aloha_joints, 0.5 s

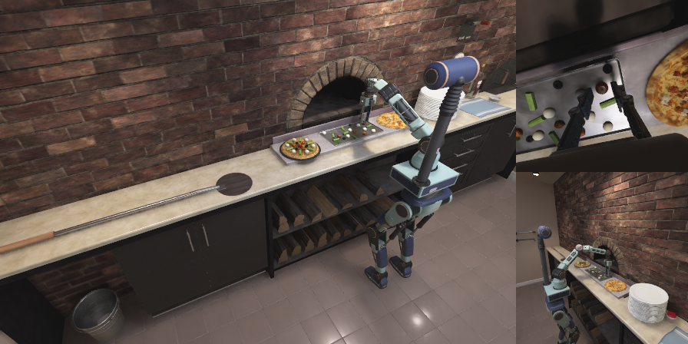R joints -24 51 -56 72 41 77 -30, 620 -59 47, -1 -1 -100, 1 -100 1, 42. Torso joints 408. Base. Camera -863 1353 1030, 75 -28 -60, -38 -92 -5
[-0.424, 0.898, -0.970, 1.262, 0.715, 1.338, -0.526, 0.31, 0.408, 0.000, 0.000, 0.000]

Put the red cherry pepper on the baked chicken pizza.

[-0.422, 0.909, -0.958, 1.280, 0.721, 1.309, -0.533, 0.31, 0.408, 0.000, 0.000, 0.000]
